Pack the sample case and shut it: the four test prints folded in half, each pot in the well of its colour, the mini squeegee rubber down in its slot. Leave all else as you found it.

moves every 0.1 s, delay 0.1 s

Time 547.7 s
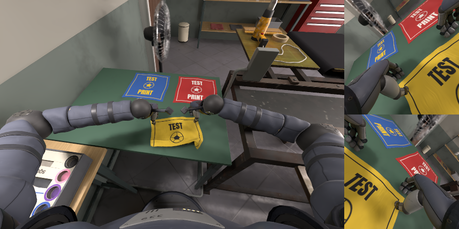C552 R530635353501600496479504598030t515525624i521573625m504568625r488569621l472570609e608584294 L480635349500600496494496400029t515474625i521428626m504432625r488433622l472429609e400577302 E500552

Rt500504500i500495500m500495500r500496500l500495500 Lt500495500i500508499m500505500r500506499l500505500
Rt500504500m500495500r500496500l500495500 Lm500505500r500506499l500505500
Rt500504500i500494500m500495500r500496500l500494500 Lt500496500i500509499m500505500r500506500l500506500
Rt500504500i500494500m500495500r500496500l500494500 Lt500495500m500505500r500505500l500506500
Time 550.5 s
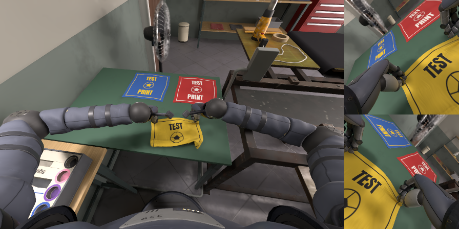C552 R531633346500600498479502598035t515525626i522575627m503575628r486573624l470577612e612584291 L480633342500600498493498400025t515470625i523430627m505429627r486426624l470424612e399577301 E500552

Rm501506498r501508498l502505498 Li499490499m499490499r501492498l502492498
Rl501505498
Rr500502500 Lr500498500
hold
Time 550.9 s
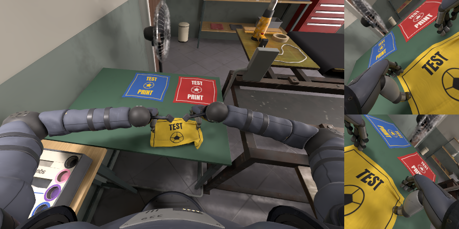C552 R531634345500600499479501598061t515509625i521585625m504585625r487585621l472586610e612584290 L480633341500600499493499400062t515492624i521415626m504415626r487415621l472413609e399577300 E500552

hold
R500501500 L500501500
R500502500 L500503500
R500504500 L500504499
R500505500 L500504499
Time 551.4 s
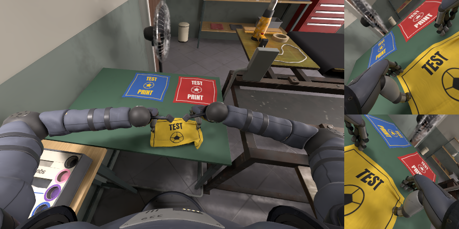C552 R531634345500600499479501598061t515509625i521586625m504585625r487586622l472588609e612584290 L480634341500600499493499400063t515492624i521414626m504414626r487414622l472412609e399577300 E500552

R500505499 L500505500
R500504499 L500506500
R500505500 L500507499
R500506500t500499500 L500508500
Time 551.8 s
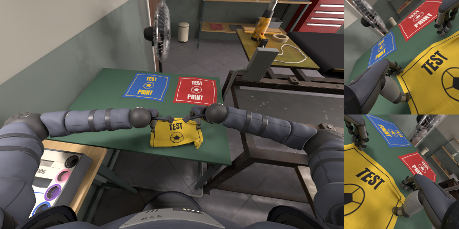C552 R531635345500600500479500598061t515509624i521586625m504586625r487586622l472588609e612585290 L480635341500600500493500400063t515493624i521415625m504414625r487414622l472412609e399578301 E500552

Lt501499500
hold
Rt501498500
Li500499500
Rt501504500i500495500m500496500r500496500l500495500 Lt501494501i500504500m501504501r500504500l500504500
Rt500505500m500495500r500495500 Lt501494500i500505500m500505500r500505500l500505500
Ri500495500r500495500l500495500 Lr500505500
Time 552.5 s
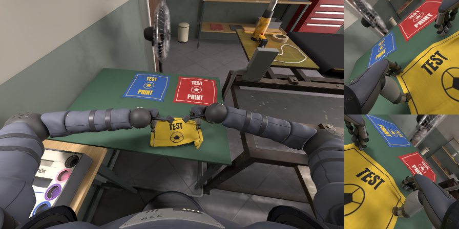C552 R531635345500600500479500598061t515509624i521584625m504585625r487584622l472585609e611585291 L480635342500600500493500400063t514493624i521415625m504415625r487416622l472415609e399578301 E500552

Ri500495500m500495500r500495500l500495500 Lt501500500i500505500m500505500r500505500l500504500
R501506500i500495500m500495500r500495500l500495500 Lm501500500r500505500l500505500
Ri500495500m500495500r500495500l500495500 Li500505500r500505500
Rt501501500i500495500m500495500r500495500l500495500 Li500505500r500505500l500505500
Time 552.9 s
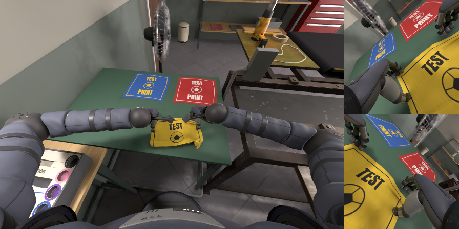C552 R531635345500600500479500598058t514509624i521582625m504582625r487579622l472579609e612585290 L480635342500600500493500400061t514493624i521417625m504416625r487421622l472420609e399578301 E500552

Rm500495500r500495500l500495500 Lr500505500l500505500
Ri500495500m500495500r500495500l500495500 Lr500505500l500505500
Ri499500500m500495500r500495500l500495500 Lt501493500i500503500m500501500r500496500l500495500
Rm500495500r500495500l500495500 Lt502478498i500511499m500505500
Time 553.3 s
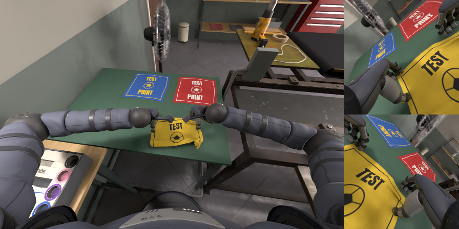C552 R531635346500600500479500598056t514508624i521581625m504577625r487572622l472573609e612585290 L480635342500600500494500400062t514493624i521417625m504416625r487427622l472426609e399578301 E500552

Rm500495500r500495500l501495500 Lt503464494i499518498m500509499
Rm500495500r500495500l501495500 Lt503461491i499522497m500512499r500499500l501500500
Rm500495500r500495500l500495500 Lt503470490i499523496m500514498r500506500l500506500
Rm500495500r500495500l500495500 Lt502484494i500524495m500513498r500510500l500510500
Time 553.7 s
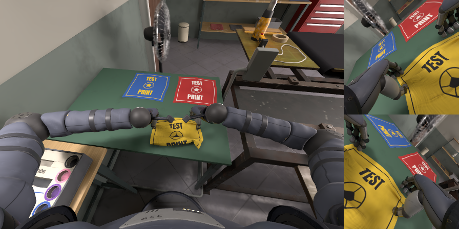C552 R531635345500600500479500598053t514508624i521581625m504572625r487566622l473566609e612585290 L480635342500600500493501400018t517458618i520424625m504426624r487423622l473420609e399578300 E500552

Ri500501500m500495500r500495500l500495500 Lt501491497i500523495m500511498r500511500l500511500
Rm500495500r500495500l500495500 L499506496t500495499i500518495m500509499r500509500l500509500
Rm500494500r500495500l500495500 Lt497521510i500491503m500497503r500503500l500502500
Rr500495500l500495500 Lt497518510m500499504r500505500l500505500
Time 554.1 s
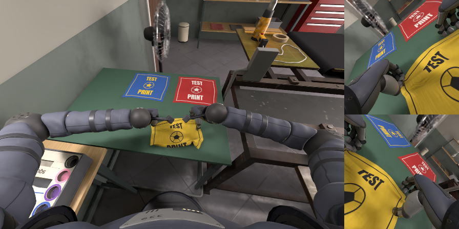C552 R531635345500600500479500598054t514507624i521581625m504571626r487560622l472561609e612585290 L480635342500600500494500400000t518448615i521440623m504438622r487434622l472432609e399578300 E500552

Rr500495500l500495500 Lt497515508m500500503r500505500l500506500
Rt501514500i500494500m500496499r500513500l500514500 Lt499502502r500505500
Rt502528496i500487498m501492497r500514500 Lt499500501m500504500r500506500l500506500
R500501501500500500500t503541490i500480497m501488496r500512500 L500501501500500500500t499499501m500499500r500506500l500506500
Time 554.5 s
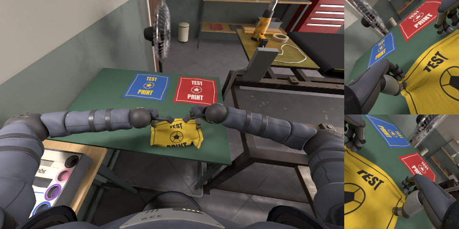C552 R531635345500600500479500598049t515510624i521579625m504569625r487562622l472563610e612585290 L480635342500600500493500400010t516461623i520435624m504438625r487440622l472439609e399578300 E500552

Rt504542488i500481496m500489496r500501500l501502499 Lt499499501r500506500l500506500
Rt503528490i500485497m500489498r500494500l500494500 Lt500498500m500499500r500506500l501506500
Rt501512496i499489497m500489499r500491500l500491500 Lt500496500r500506500l501506500
Rt501510497i499490497r500492500l500491500 Lt500494500r500506500l500506500
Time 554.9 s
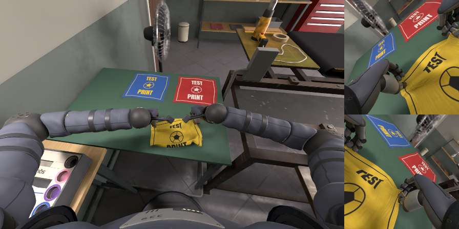C552 R531635345500600500479500598000t518547616i521561622m504559622r487567622l472569609e611585290 L480635341500600500493500400011t515461625i520432625m504437625r487446622l472445610e399578300 E500552

Rt501512495i499488497m501488497r500493500l500493500
Rt501513494i500487496m501488496r500494500l500495500 Lt500494499
Rt501514494i500486496m501487496r500495500l500496500 Lt501492496i500504499m500502499r500490500l500494500
Rt501516493i500486495m500486495r500496500l501496500 Lt502483493i500509498m500504499r500487500l500489500
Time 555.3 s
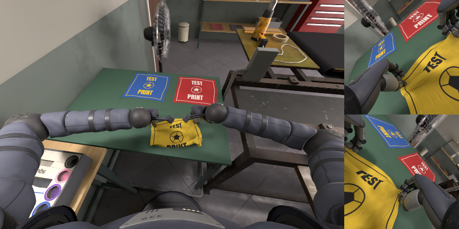C552 R531635346500600501479499598000t518546618i520560624m505556625r487556622l472558609e611585290 L480635341500600500493500400010t515458625i520430625m504437625r487452622l472451610e399578300 E500552

Rt501517492i500485494r500497500 L500500501t501491495
Rt501518491i500484494m500485494r500497500l500496500 L500497500t500506501i500506500l500495499
Rt501518491i499483494r500497500 L500493500t499518504i500504501m500500501l500496500
Rt501519491m502487494 L500491500t499519503i500501501m500497501r500498500l500495500
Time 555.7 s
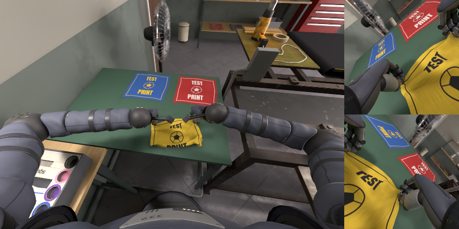C552 R531635346500600501479499598000t518546619i522560624m503553626r487552622l473555609e612585290 L480634341500600500493500400000t516449621i521437624m504441624r487440622l472441609e399578300 E500552

R501502500i498482493m503488494r500498500l500498500 L500489500t499522502i500491501m500489501r500491499l500491500
Rt501521490m504487495r500498500l500498500 L500490498t500519500i500487500m500486500r500488500l500487500
Ri499481492m504487494l501498500 L500494496r500488500l500488500
Rt502522489i500480492m504487494r500498499l501498500 L499498494t500507500m500494500
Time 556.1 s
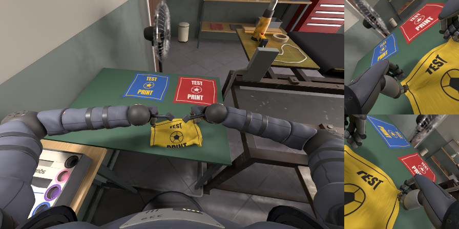C552 R531635346500600501479499598000t518546620i520560625m501551626r487550622l472552609e612585290 L480630341500600500493500400028t515474624i521431626m504431625r487432621l472432609e398576300 E500552

Rm504487493 L499502495l501496500
Rr500498500l500498500 L499505498
Rt501523488i499479492m504487493l500499500 L500506500
L500506500
